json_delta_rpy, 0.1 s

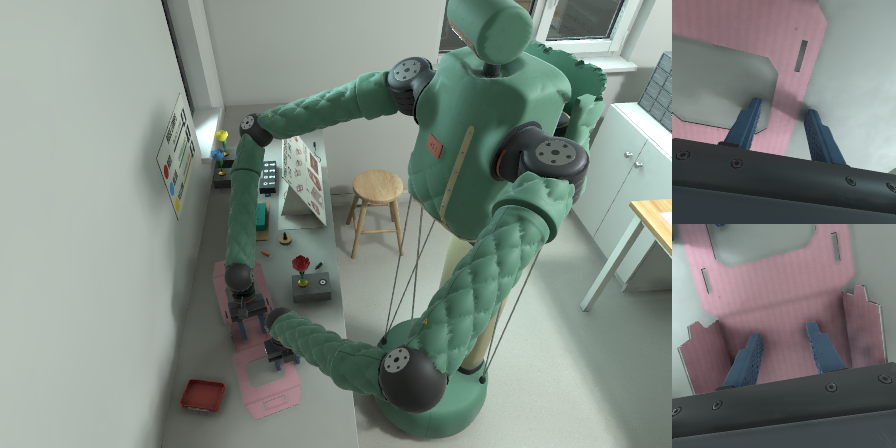R 715 -143 16, 6 34 -94, 99 -16 0, 50. L 669 5 12, 0 0 -100, -99 17 0, 49. Base. Camera 884 675 1244, -36 -62 -69, -86 51 -1

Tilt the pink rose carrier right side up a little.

{"left": {"grip": 0.08}}
